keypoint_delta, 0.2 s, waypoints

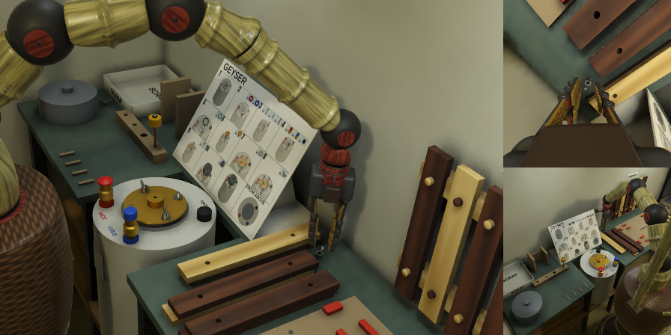R 225 929 1188, 0 100 0, -100 0 9, 29. Base. Camera 986, 4 54 84, 100 -7 0

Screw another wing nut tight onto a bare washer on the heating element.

R499500501 B500500500
